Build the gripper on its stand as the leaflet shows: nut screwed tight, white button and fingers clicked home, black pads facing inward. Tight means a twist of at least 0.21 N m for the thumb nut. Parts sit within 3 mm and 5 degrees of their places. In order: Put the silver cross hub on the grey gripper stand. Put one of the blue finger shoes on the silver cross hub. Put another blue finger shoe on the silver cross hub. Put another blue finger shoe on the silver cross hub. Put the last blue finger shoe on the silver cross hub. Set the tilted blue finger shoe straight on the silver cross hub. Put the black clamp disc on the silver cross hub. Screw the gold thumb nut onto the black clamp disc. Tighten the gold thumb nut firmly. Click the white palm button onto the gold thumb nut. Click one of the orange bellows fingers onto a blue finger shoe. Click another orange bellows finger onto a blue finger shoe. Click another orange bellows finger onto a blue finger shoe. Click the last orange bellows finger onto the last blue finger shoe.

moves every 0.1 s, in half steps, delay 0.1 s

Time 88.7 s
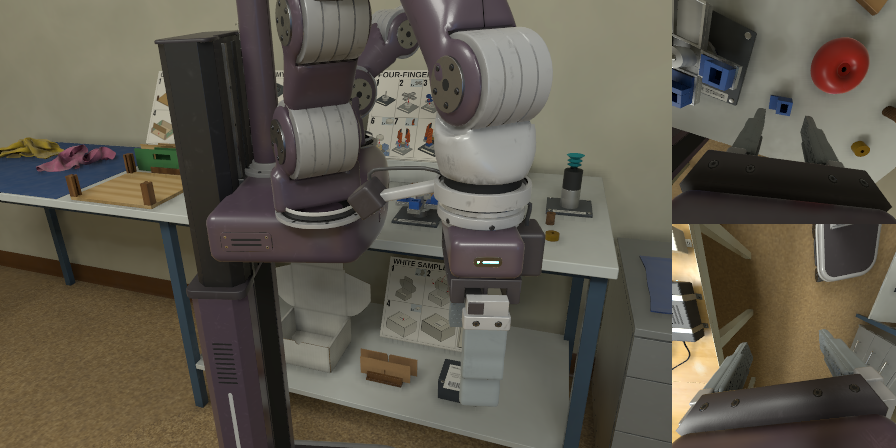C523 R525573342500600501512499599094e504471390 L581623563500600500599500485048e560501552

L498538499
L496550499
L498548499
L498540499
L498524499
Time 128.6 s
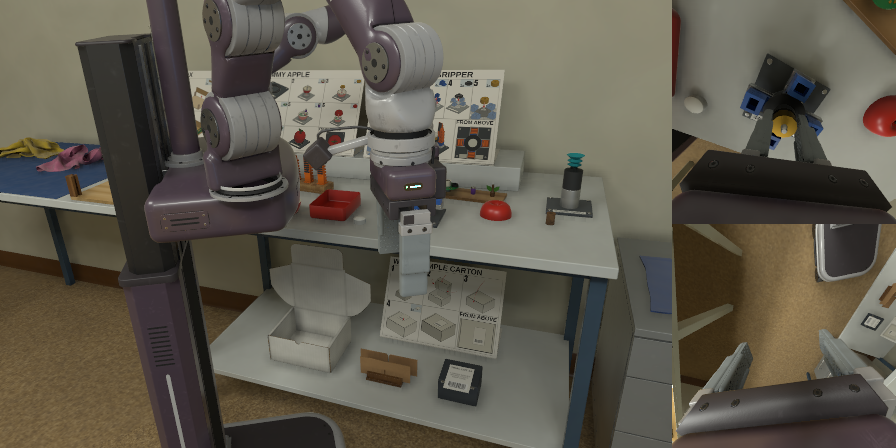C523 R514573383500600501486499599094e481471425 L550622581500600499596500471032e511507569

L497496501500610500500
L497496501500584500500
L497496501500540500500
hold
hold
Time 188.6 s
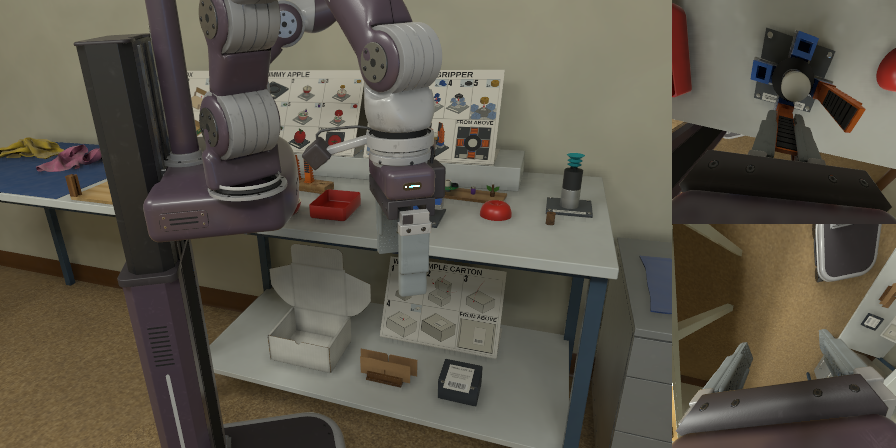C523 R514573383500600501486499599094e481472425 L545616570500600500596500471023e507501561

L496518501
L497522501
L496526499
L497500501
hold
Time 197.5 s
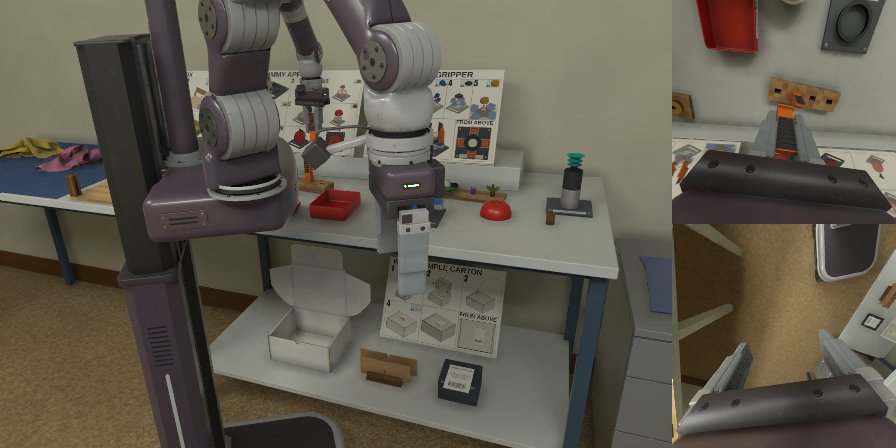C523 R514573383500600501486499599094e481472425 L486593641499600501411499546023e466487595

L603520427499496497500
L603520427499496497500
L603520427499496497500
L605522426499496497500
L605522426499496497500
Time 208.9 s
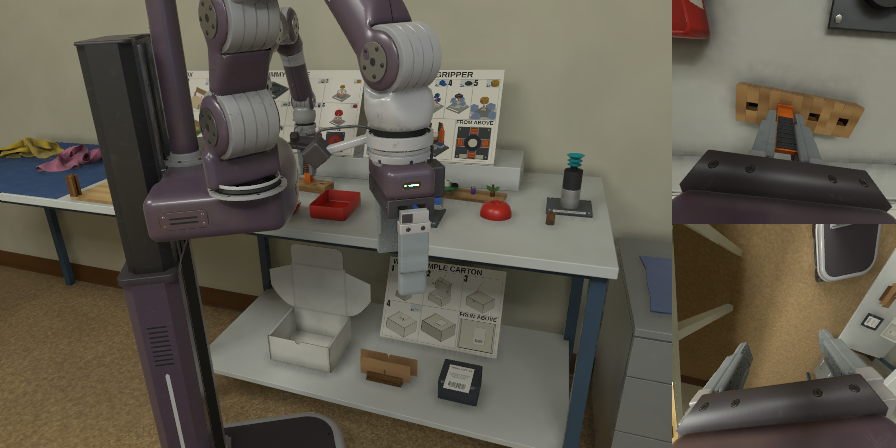C523 R514573383500600501486499599094e481472425 L471626653500600500413500549023e461512614

L511454487500490500500
L527436471500480500500
L551430450500466500500
L569432433498454499500
L579438423498446499500
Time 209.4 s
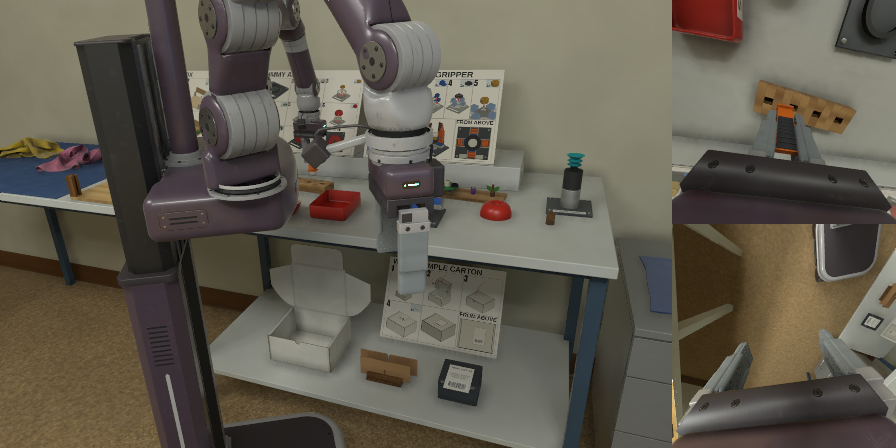C523 R514573383500600501486499599094e481472425 L480611643500600501404499526023e466498604

L582444420498442499500
L588458416499438497500
L591472412499436497500
L591486410497436497500
L591496410497436497500
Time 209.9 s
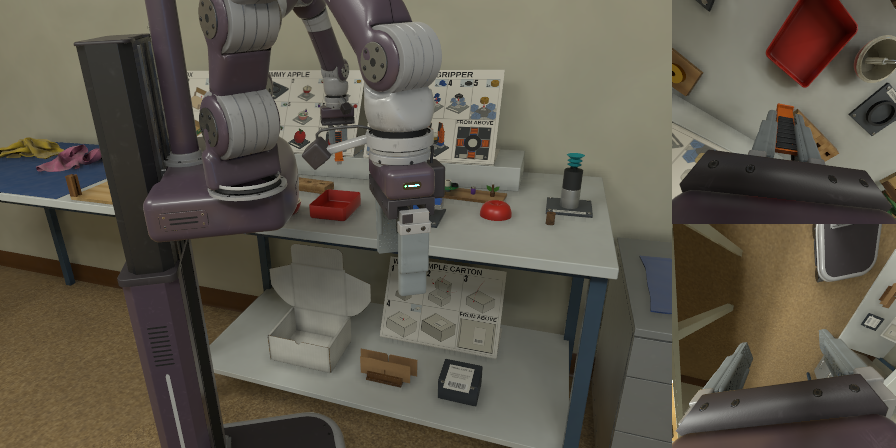C523 R514573383500600501486499599094e481472425 L501602623499600501403499477023e478489588

L591504410499434497500
L592508409498434499500
L591512410499434497500
L590514414499436497500
L585520417499440497500
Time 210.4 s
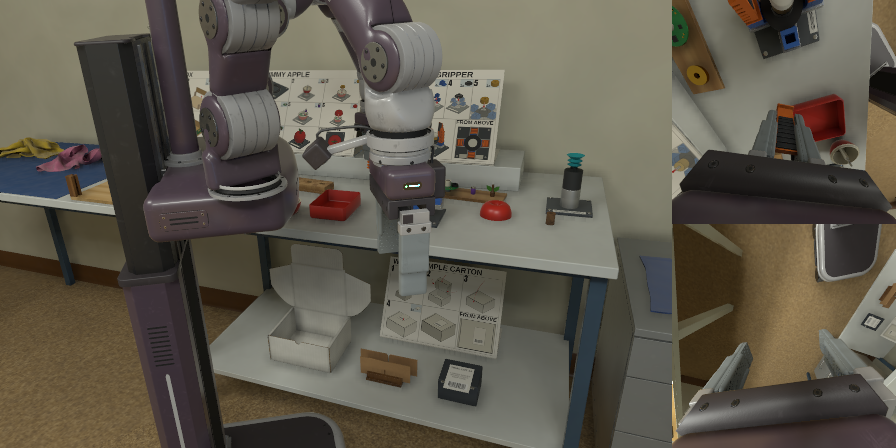C523 R514573383500600501486499599094e481472425 L525604600499600501433500426023e492491576

L575524426499446497500
L551520450499464497500
L526514473499480497500
L508508490
hold
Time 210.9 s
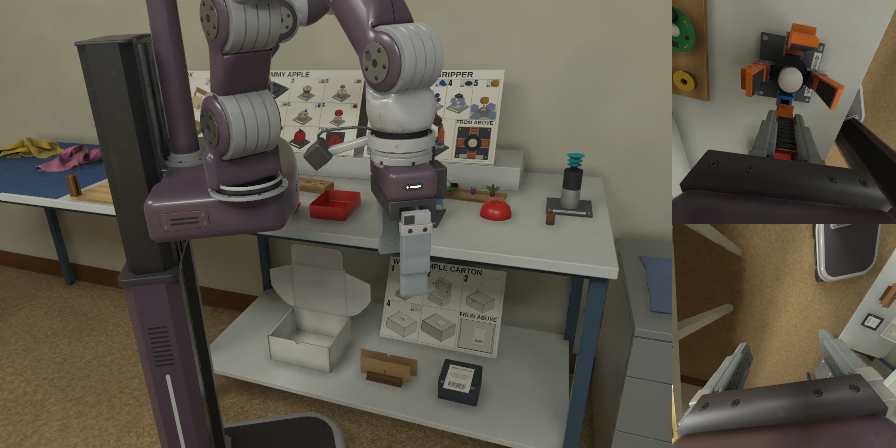C523 R514573383500600501486499599094e481472425 L539609586499600500462500408023e500496570

hold
L500498500
hold
hold
hold
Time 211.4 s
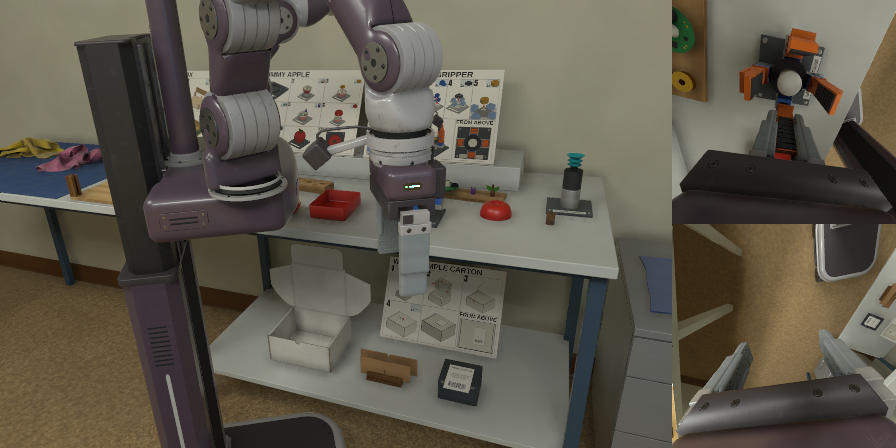C523 R514573383500600501486499599094e481472425 L539609586500600500462500408023e500497570

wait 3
L497500501500498500500
L497502501
L497506503501496498500
L497508503501496498500
L496510501
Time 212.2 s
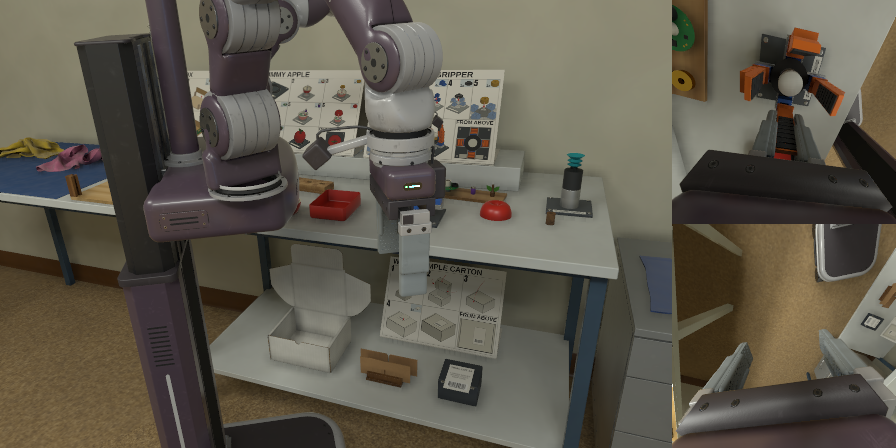C523 R514573383500600501486499599094e481472425 L539610586500600500464500407023e500497570

L497510501
L498510499
L498510499
L497510501
L497510501
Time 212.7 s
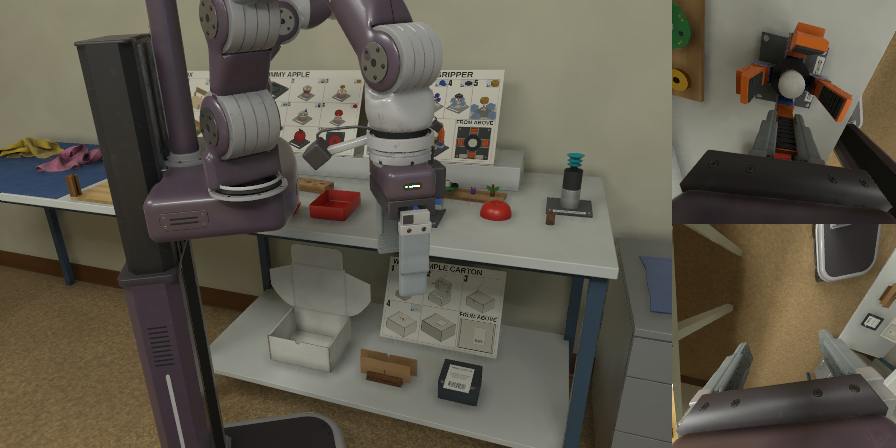C523 R514573383500600501486499599094e481472425 L539613586500600500464500407023e502499571

L497510501
L498510499
L498510499
L498508499
L497510501
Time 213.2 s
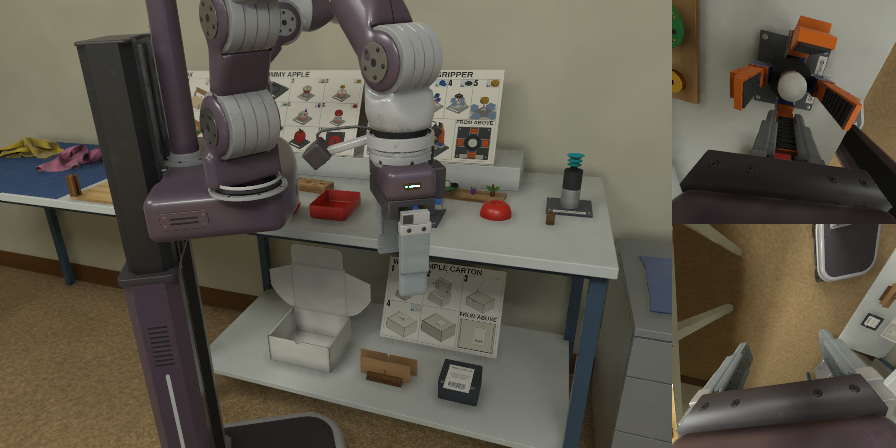C523 R514573383500600501486499599094e481472425 L539616586500600500464500407023e503501571

L497514501
L497520501
L497522501
L499500502
hold
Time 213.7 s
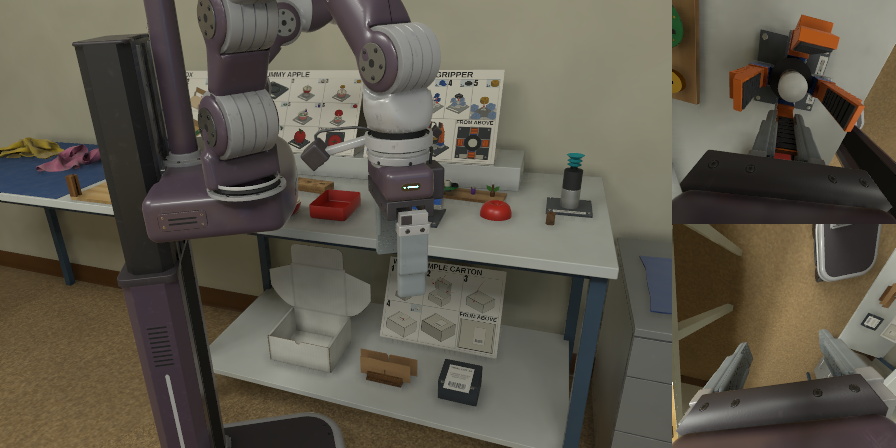C523 R514574383500600501486499599094e481472425 L539616586500600500464500407023e503502571

hold
hold
hold
hold
L498496499
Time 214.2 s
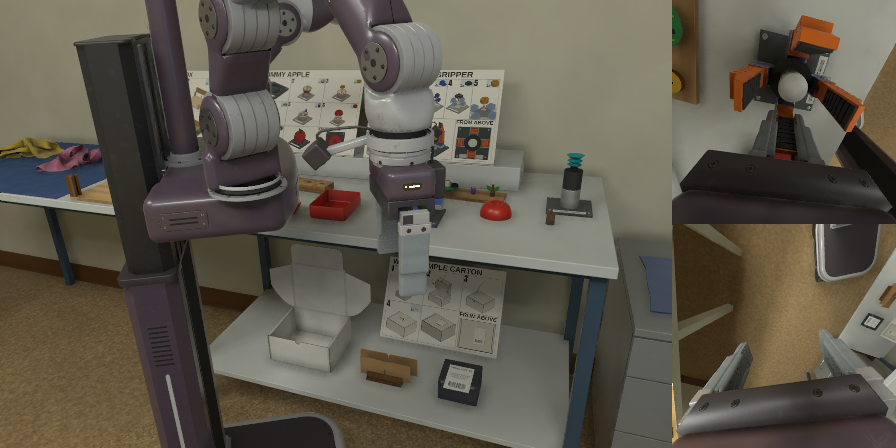C523 R514573383500600501486499599094e481472425 L539616586500600500464500407023e503501571

L498494499
hold
hold
L496498499
hold
hold
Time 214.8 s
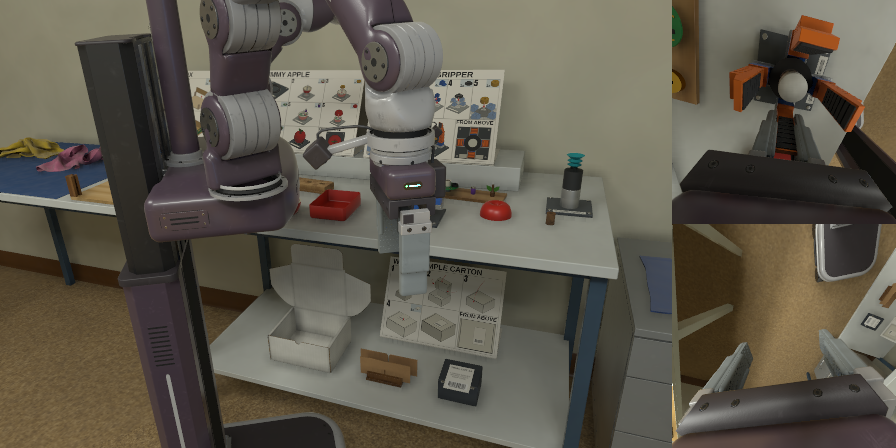C523 R514573383500600501486499599094e481472425 L539616586500600500464500407023e503501571

hold
L498498499500500500513
L498496499
L498494499
hold
L499496502
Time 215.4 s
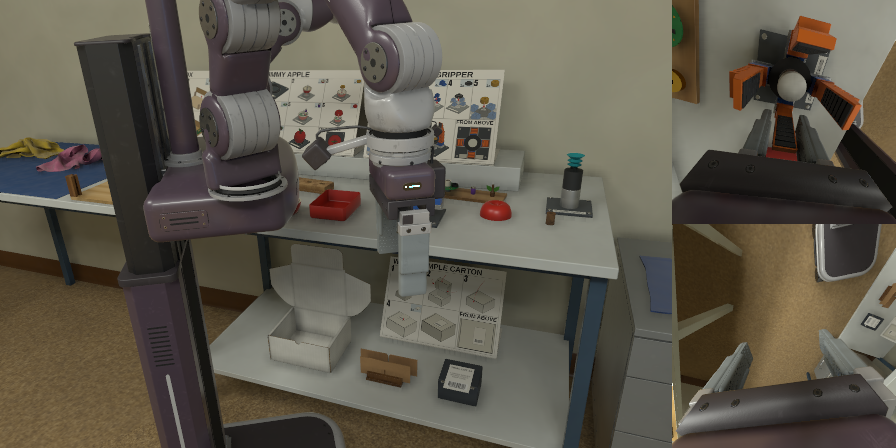C523 R514573383500600501486499599094e481472425 L539615586500600500464500407036e502501571

L494486504
L487472506500500500513
L464454513
L438438521500500500527
L418432529
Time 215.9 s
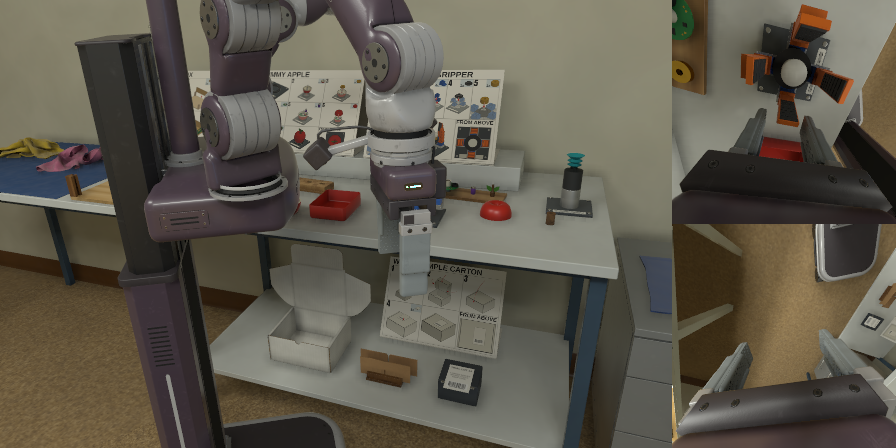C523 R514573383500600501486499599094e481472425 L530605589501600500464500407063e495493571

L406432536500498500514
L403436537
L401438536499500502513
L404438535
L406440534499500504504
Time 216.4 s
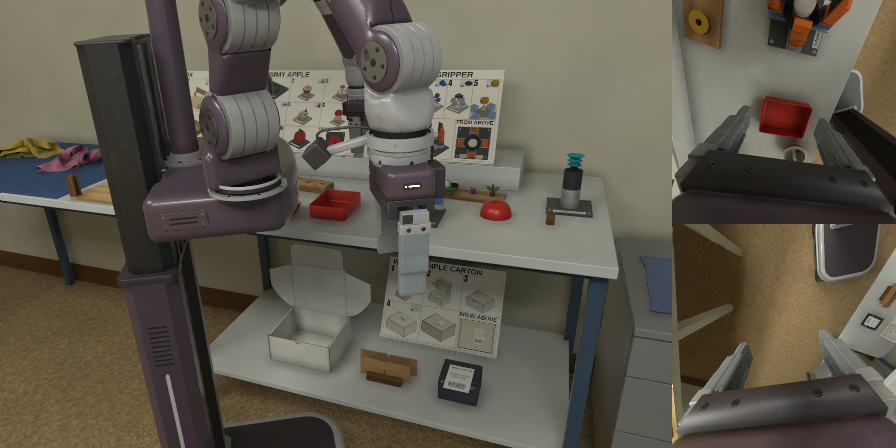C523 R514573383500600501486499599094e481472425 L507589598502600500464501407090e474477571

L426452526
L449468519
L475484511501500503500
L490494505
hold
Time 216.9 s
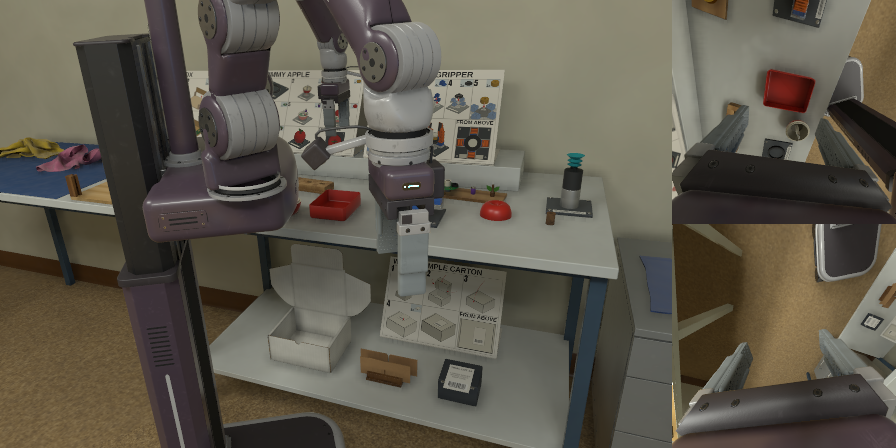C523 R514573383500600501486499599094e481472425 L496582602501600500464500407094e465473568

hold
hold
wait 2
L499500502
hold
hold
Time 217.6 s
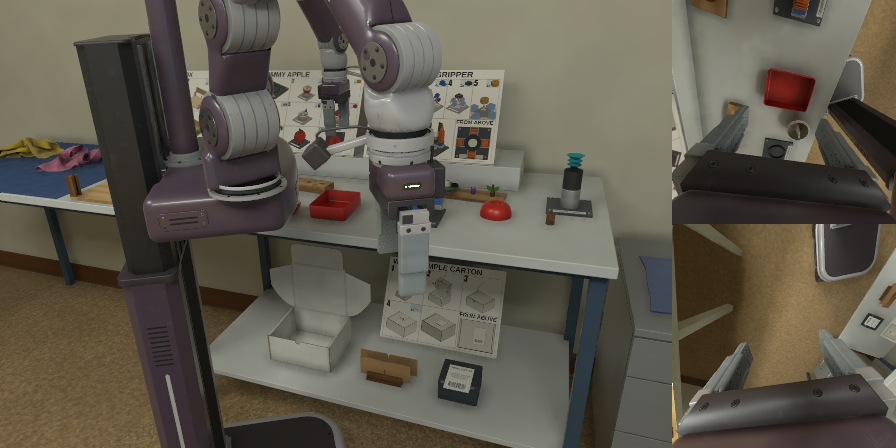C523 R514573383500600501486499599094e481472425 L496582603500600500464500407094e465473568

L497498501
hold
hold
hold
hold
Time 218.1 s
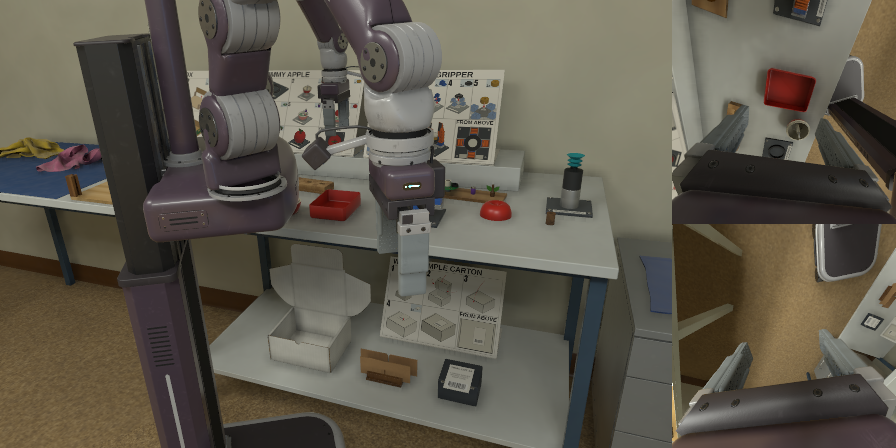C523 R514573383500600501486499599094e481472425 L496582603500600500465500407094e465473568

hold
